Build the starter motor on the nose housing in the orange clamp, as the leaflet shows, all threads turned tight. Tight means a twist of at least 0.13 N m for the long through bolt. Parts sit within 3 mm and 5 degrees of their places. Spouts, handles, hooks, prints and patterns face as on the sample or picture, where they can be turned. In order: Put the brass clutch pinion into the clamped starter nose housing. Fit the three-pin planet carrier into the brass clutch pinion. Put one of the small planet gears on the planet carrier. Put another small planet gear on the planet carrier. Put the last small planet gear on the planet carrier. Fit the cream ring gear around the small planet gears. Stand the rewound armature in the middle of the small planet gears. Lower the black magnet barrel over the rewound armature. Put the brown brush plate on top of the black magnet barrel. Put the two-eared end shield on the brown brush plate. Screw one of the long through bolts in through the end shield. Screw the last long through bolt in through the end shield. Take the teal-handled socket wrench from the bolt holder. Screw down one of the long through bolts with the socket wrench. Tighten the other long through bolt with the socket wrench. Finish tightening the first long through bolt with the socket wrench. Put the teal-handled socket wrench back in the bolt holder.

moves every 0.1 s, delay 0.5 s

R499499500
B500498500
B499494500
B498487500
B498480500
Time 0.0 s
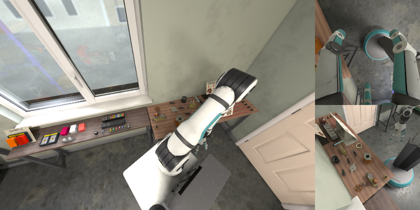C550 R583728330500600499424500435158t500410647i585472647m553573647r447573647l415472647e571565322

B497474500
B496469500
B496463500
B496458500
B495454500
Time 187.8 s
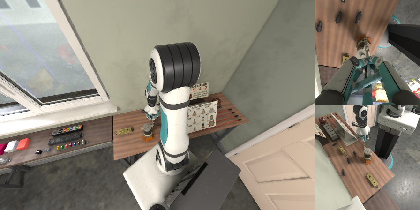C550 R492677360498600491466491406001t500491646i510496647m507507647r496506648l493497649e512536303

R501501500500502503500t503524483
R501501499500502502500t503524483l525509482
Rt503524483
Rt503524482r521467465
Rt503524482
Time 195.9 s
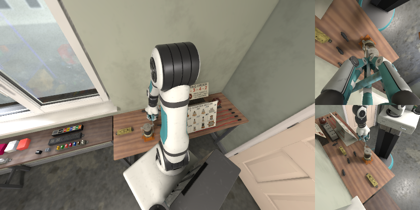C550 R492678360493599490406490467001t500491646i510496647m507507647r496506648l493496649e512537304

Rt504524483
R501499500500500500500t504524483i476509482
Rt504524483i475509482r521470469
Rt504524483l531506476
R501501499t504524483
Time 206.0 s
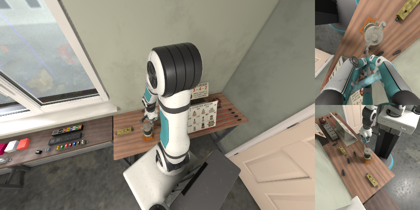C550 R492681360506599510522489597001t500490647i511495648m507507647r496506648l493496649e511536299

R501499500500558500500t505524483l530506477
R501499500500559500500t505524483
R500499500500560501500t505524483l531505477
R500499500500560500500t505524483r520471470
R501499501500561500500t505524483l531504477
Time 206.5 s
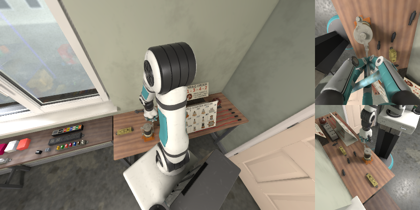C550 R492681360511599502590489543001t500490647i511496648m507507647r497506648l493496649e509537303

R501499501500561500500t505524483i476509483r521470469l528512478
R501497500501549500500t505524483i475509482
R501492499501526500500t505524483
R501489499501498501500t505524484l529510478
R501493500501470503500t505524484l529509478
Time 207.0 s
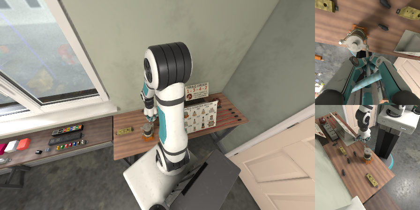C550 R492681360507599490579489439001t500490647i511496648m507507647r496505648l493496649e509538308

R501498499502453505500t505524484
R501499499503448505500t505524483i476509483
R502499500503448505500t505524483l529508478
R502499500503447504500t505524483
R502499499503447503500t505524483
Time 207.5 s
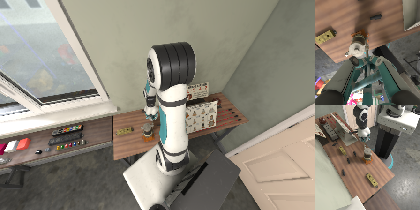C550 R492678360502599490560491421001t500490647i511495648m507507647r497506648l493497649e511537305

R501499499504447503500t505524483l530507477
R501499500504447502500t505524483i475510482r520470469
R501500499504447501500t505524483i476509483
R501499500504448501500t505524483
R501499500504448500500t505524483i475510482r520470470l530506477
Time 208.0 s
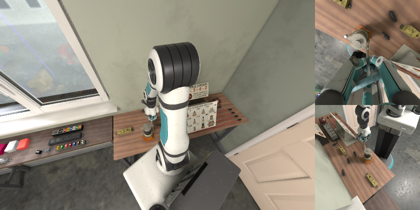C550 R492678360501600496600500505001t500490647i511495648m507507647r497506648l493497649e512536302

R502499500504447499500t505524483i476509483
R502499499505447498500t505524483l530505477
R501499500505447497500t505524483i475510482l531505477
R501499499505447497500t505524483i476510483
R501499500505448496500t505524483l531505477
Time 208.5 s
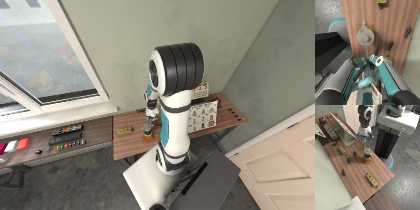C550 R492678360498600504553498585001t500490647i511496648m507507647r497506648l493496649e513535299

R501499500504461497500t505524483i475510482m480474473l531504477
R501500500502482498500t505524483
Rt505524483
R501499499500500500500t505524483l531504477
Rt504524483i474510481r520471471l532503477
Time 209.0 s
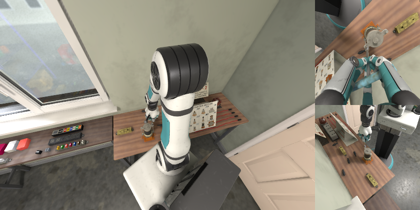C550 R492678361497599510459489591001t500490647i511496648m507507647r496505648l494496649e514535296

Rt505524482i475509482m481473473r521470468l528513477
R501500500499499500500t505525482
R501501500499498500500t505524483r521470469l529511478
R501504500499498499500t505524483
R501507500t505524483l529509478
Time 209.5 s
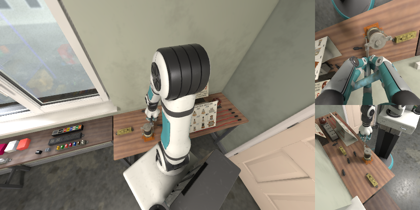C550 R492678360496599511445489583001t500490647i511496648m506507647r496505648l494496649e514535295

R500506500500509500500t505524483
R500502500500525500500t505524483l529509477
R501500499500536500500t505524483
R501499499500540500500t505524483l529508477
R500499499500542500500t505524483l530508477
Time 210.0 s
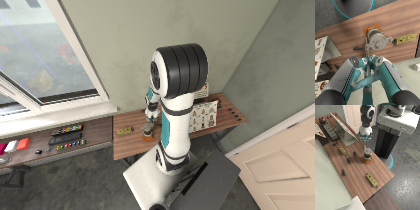C550 R492680360497599510443490582001t500490647i511496648m507507647r497506648l493497649e513535298

R500499499500543500500t505524483i476509483
R500499500500545500500t505524483l530507477
R501499500500546501500t505524483i475509482
R500499499500548501500t505524483
R500499499500551500500t505524483r520470470
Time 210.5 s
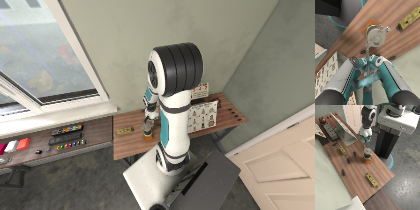C550 R492681360504599510500490600001t500490647i511496648m507507647r497506648l494497649e511536299

R500499500500553500500t505524483i476509483l530506477
R500499500500555500500t505524483
R500499500500556500500t505524483i475509482l530505477
R500499500500555500500t505524483r520470470l531505477
R500499500501555500500t505524483i476509483
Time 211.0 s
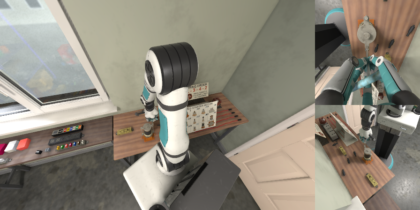C550 R492681360510599503576490564001t500490647i511495648m507507647r497506648l494496649e510537302

R501499500500555500500t505524483m480474474
R501499500500555500500t505524483i475510482l531505477
R501499501500555500500t505524482i474509481r520470469l532512473
R501496500500539500500t505524483i475509483m481473474l528513478
R501490499500517500500t505524483i475509482l528512478
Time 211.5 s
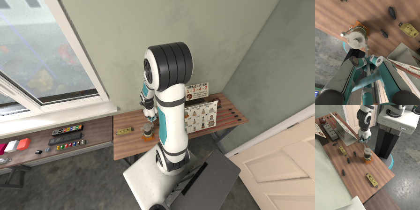C550 R492681360509599494594490469001t500490647i511495648m507506647r496505648l493496649e509538306

R501490499t505524483m481473473l528511477
Rt505524483l529510477
Rt505524483l529509477
Rt505524483
R501499500t505524483i476509483
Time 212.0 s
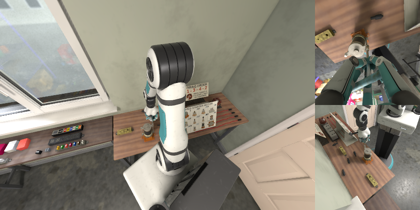C550 R492680360502599489547490412001t500490647i511495648m507507647r497506648l493497649e510538306

R501497500500488502500t505524483l529508477
R500494499500471504500t505524483i475509482
R499491499501459505500t505524483
R498491499501455506500t505524483l530508477
R497492498500452506500t505524483i476509483l530507477
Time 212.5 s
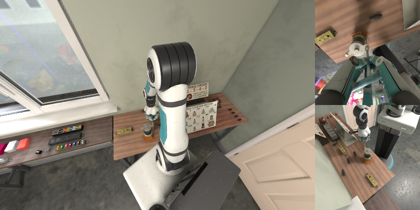C550 R492679360502599489547489412001t500490647i511495648m507507647r497506648l493497649e511537305

R496493498500450506500t505524483
R495494498501448506500t505524483i475509482
R493495498501446506500t505524483r519470470l530506477
R491496497501445506500t505524483i476509483
R490497497501446506500t505524483l530506477
